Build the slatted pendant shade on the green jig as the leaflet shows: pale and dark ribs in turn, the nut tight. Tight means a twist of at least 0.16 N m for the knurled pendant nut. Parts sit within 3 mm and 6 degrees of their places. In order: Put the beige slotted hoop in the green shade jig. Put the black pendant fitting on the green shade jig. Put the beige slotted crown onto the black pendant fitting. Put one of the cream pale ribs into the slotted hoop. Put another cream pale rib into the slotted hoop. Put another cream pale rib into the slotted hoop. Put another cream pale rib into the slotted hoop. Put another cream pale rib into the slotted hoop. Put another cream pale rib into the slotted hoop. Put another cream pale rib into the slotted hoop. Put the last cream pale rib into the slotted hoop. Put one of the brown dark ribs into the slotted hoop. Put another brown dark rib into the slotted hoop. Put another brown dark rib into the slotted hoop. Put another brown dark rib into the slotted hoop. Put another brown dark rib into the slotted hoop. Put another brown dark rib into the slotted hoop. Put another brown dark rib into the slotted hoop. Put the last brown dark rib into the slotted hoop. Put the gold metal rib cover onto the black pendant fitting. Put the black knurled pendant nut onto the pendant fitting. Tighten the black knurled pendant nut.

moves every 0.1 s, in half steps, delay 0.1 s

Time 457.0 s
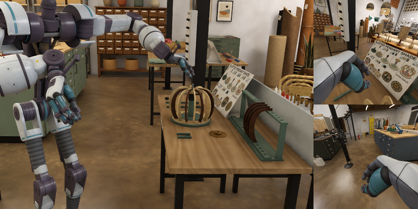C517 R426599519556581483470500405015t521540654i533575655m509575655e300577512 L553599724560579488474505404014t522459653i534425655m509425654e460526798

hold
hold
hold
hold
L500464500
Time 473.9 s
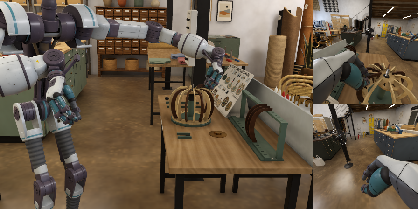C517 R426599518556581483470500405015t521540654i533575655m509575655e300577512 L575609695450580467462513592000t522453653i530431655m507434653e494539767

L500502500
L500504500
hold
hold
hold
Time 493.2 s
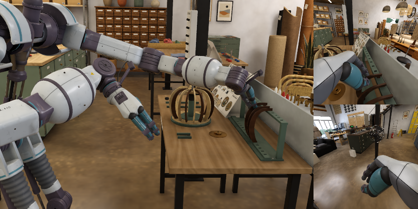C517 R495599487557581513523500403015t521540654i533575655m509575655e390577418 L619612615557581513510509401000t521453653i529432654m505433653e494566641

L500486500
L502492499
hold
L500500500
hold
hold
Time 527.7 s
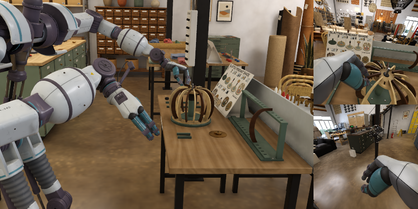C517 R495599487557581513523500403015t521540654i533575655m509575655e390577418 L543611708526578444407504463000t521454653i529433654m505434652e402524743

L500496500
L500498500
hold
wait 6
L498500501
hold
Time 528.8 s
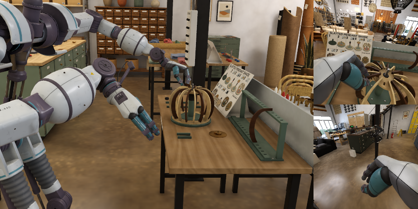C517 R495599487557581513523500403015t521540654i533575655m509575655e390577418 L543610708526578444407504463000t521454653i529433654m505434652e401523743

L498500501
hold
L500502500
L500504500
L500506500
L500504500
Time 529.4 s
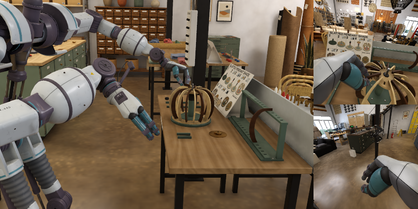C517 R495599487557581513523500403015t521540654i533575655m509575655e390577418 L543610708526578444407504463000t521454653i529433654m505434652e401523743

L500502500
L500502500
L500504500
hold
hold
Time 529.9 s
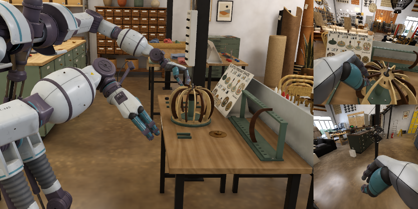C517 R495599487557581513523500403015t521540654i533575655m509575655e390577418 L543611708526578443407504463000t521454653i529433654m505434652e402524743

hold
L500502500
L500504500
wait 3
L500502500
L500500500
L502498499
L502494499
L500494500
hold
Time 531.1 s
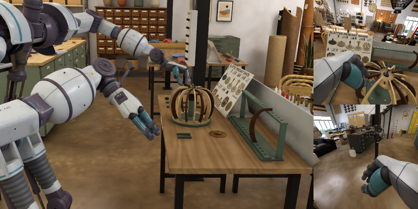C517 R495599487557581513523500403015t521540654i533575655m509575655e390577418 L543610708526578444407504463000t521454653i529433654m505434652e402524743

L500498500
hold
hold
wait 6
L502500499
L502500499502500499500
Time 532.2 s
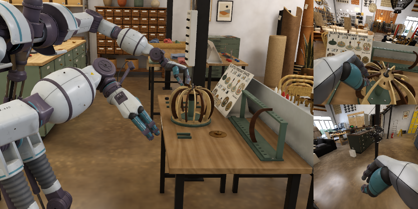C517 R495599487557581513523500403015t521540654i533575655m509575655e390577418 L543610708526578444407504463000t521454653i529433654m505434652e401523743

hold
hold
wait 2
L502500499
hold
hold
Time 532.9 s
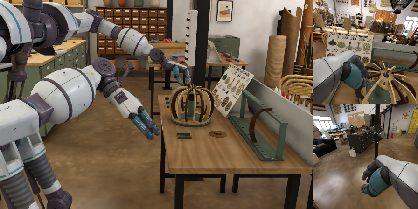C517 R495599487557581513523500403015t521540654i533575655m509575655e390577418 L544610708526579444407505463000t521454653i529433654m505434652e402523743

hold
hold
hold
L500500500501500502500
hold
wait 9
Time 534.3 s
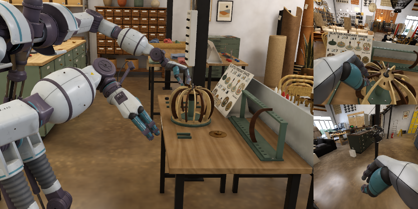C517 R495599487557581513523500403015t521540654i533575655m509575655e390577418 L544610708525579444407504463000t521454653i529433654m505434652e402523743

L498500501
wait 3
L500502500
hold
L500502500
L500502500
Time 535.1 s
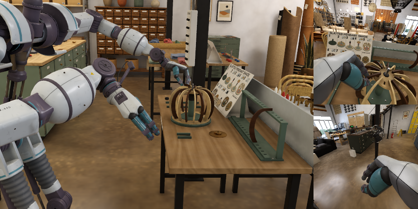C517 R495599487557581513523500403015t521540654i533575655m509575655e390577418 L543611708525579444407504463000t521454653i529433654m505434652e402523743

L500504500
hold
L500504500
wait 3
L500502500
L500500500
L500498500
L500494500
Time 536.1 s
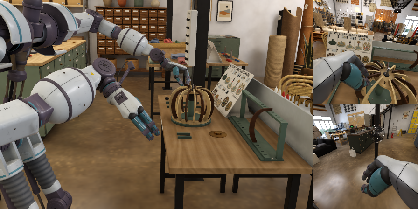C517 R495599487557581513523500403015t521540654i533575655m509575655e390577418 L543611708525579444407504463000t521454653i529433654m505434652e402523743

hold
L500496500
L500498500
hold
hold
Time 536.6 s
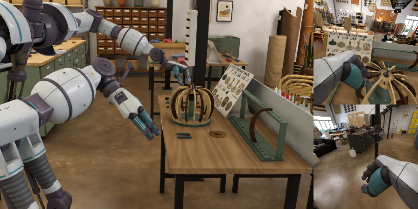C517 R495599487557581513523500403015t521540654i533575655m509575655e390577418 L543610708525579444407504463000t521454653i529433654m505434652e402523743

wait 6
L499500498
hold
hold
L500502500
L500504500
L500504500
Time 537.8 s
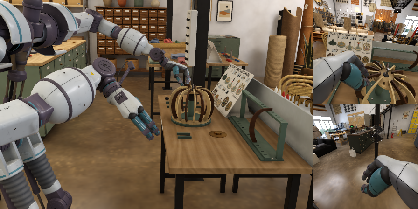C517 R495599487557581513523500403015t521540654i533575655m509575655e390577418 L543610708525579444407504463000t521454653i529433654m505434652e402523743

L500504500
L500504500
hold
L500504500
hold
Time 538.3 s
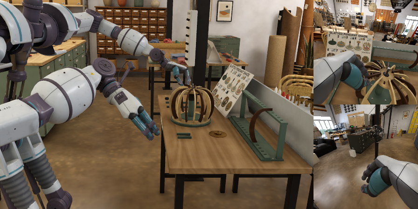C517 R495599487557581513523500403015t521540654i533575655m509575655e390577418 L543611708525579444407504463000t521454653i529433654m505434652e402523743

L498504501
hold
L500500500
hold
hold
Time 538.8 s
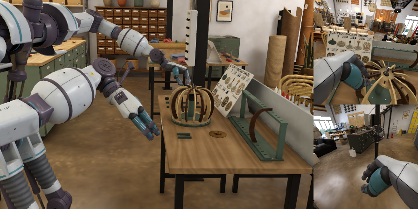C517 R495599487557581513523500403015t521540654i533575655m509575655e390577418 L543612708525579444407504463000t521454653i529433654m505434652e402523743

L500504500
L500508500
L500508500
L500506500
hold
hold
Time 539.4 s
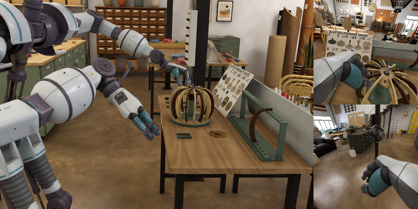C517 R495599487557581513523500403015t521540654i533575655m509575655e390577418 L543613708525579444407504463000t521454653i529433654m505434652e403524743

hold
hold
Lt499497499i500505498m501500500
L498500501t500499500i500502499
L497500499t500500499i500499500m499500500
Lt500500499m499500500
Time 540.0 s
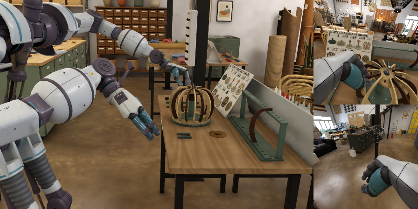C517 R495599487557581513523500403015t521540654i533575655m509575655e390577418 L543613708525579444407504463002t521455654i529432654m506433652e402524743

Li500499500m499499500
Lt500501500m500498500
Lt500503500i499497500m500496500
Lt500504500i499496500
L498498501i500497500
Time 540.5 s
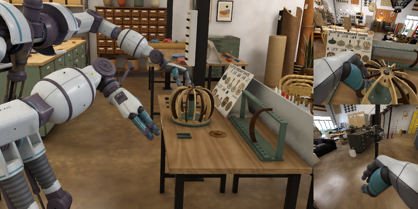C517 R495599487557581513523500403015t521540654i533575655m509575655e390577418 L543613708525579444407504463007t521457653i528429654m504430652e402524743

L497488508i503498500m502498501
L495476512i504498500m502497501
L500460504500494500500i503498501m502497502e483488502
L508452489500490500500i502498500m503497501
L517458473500488500500i502499500
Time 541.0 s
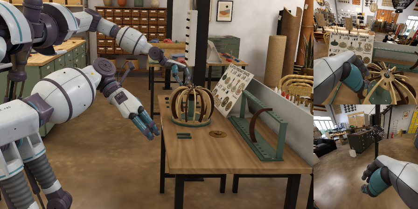C517 R495599487557581513523500403015t521540654i533575655m509575655e390577418 L543607709527579445408504461013t521460653i532425654m507426654e400522744

L522472464501486502500
L524478460503486501500
L524478460502486499500
L533478447500482500500
L544478425500476500500
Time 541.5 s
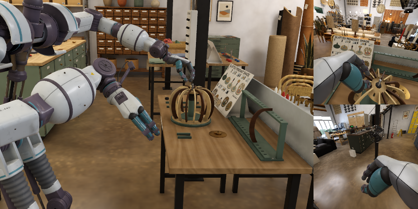C517 R495599487557581513523500403015t521540654i533575655m509575655e390577418 L549600699533580450414504450014t521460653i534425654m509425654e402522743

L556482409502472499500
L563490404504470498500
L562498402504470498500
L561502400502470499500
L559502401503470501500
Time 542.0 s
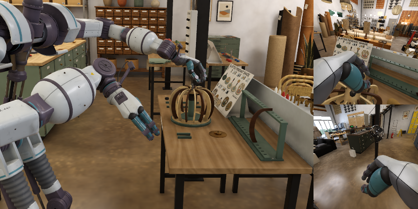C517 R495599487557581513523500403015t521540654i533575655m509575655e390577418 L565596674547580462431505428015t521460653i534425654m509425654e425536736

L559502401503470501500e617554439
L561500400503470501500
L562502398503470501500
L562504398503470501500
L560504399503470501500
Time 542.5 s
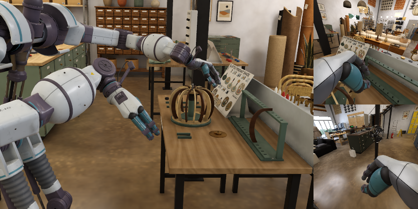C517 R495599487557581513523500403015t521540654i533575655m509575655e390577418 L582596649555580476453506412015t521460653i534425654m509425654e455550717

L561504400504470503500e609536382
L562504399504470503500e605526373
L562504398503470501500e598522365
L560508399504470503500e590522358
L559510401504470503500e579516350
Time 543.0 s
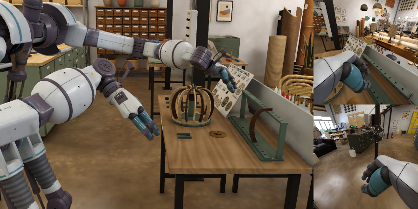C517 R495599487557581513523500403015t521540654i533575655m509575655e390577418 L596596626559581491476507403015t521460653i534425654m509425654e477557691

L560516403503470501500e569512344
L557532407503472501500e557512337
L555546410503472501500e547512331
L545546422503474501500
L532544440501480502500
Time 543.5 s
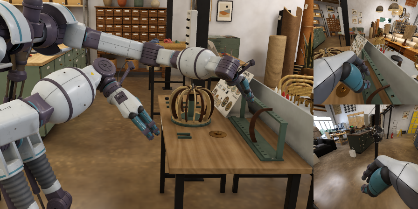C517 R495599487557581513523500403015t521540654i533575655m509575655e390577418 L612604601558581509504508400015t521460653i534425654m509425654e495560642

L518528466501488502500
hold
hold
hold
hold
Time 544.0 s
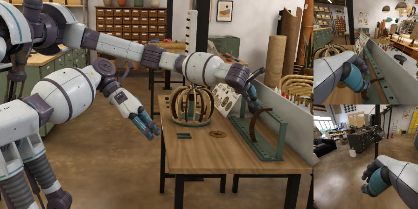C517 R495599487557581513523500403015t521540654i533575655m509575655e390577418 L614607598557582512509509401015t521460653i534425654m509425654e496561632

L501504497500500500500
hold
hold
L503502501
L506508499
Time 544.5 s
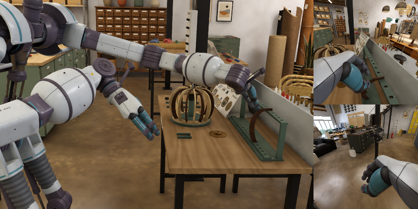C517 R495599487557581513523500403015t521540654i533575655m509575655e390577418 L615608597557581512509509401015t521460653i534425654m509425654e496561631

L512518498
L517526498502498499500
L518526500
L515522499
L511516503
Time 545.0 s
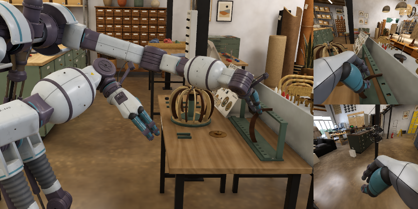C517 R495599487557581513523500403015t521540654i533575655m509575655e390577418 L618613597557581513510509401015t521460653i534425654m509425654e496562625

L505510502
L503504501
hold
hold
hold
Lt500495500i498503500m498504500
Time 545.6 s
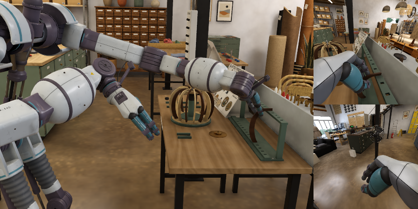C517 R495599487557581513523500403015t521540654i533575655m509575655e390577418 L620615597557581513510509401015t521460653i534425654m509425654e496562623

hold
Lt500495500i498503500m499505500
Lt501494500i498503500m499505499
Li498503499m499506498
Lt501495499i499504499
